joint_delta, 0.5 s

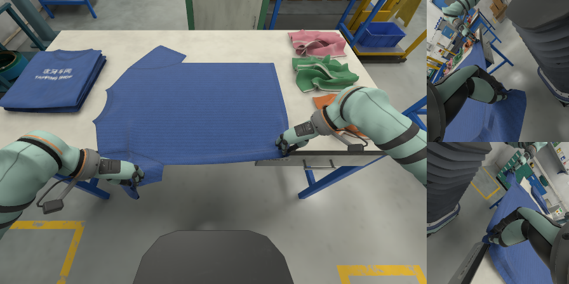R joints 32 61 -22 117 119 -91 -20, 405 -211 842, 0 -1 -100, 0 100 -1, 0, tips 13 29 105, 18 42 106, 3 42 105. L joints 7 52 -2 141 108 -100 3, 307 209 847, -1 1 -100, -24 97 2, 0, tips 13 -31 105, 18 -43 106, 6 -43 105. Torso joints 197. Base. Head 0 49. Camera 162 0 1301, 51 0 -86, 0 -100 0

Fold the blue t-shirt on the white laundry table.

R524509501491527492507500t504533483i498479489m501491495 L611552494461607485516500t504467483i498520489m498510494 B500500500
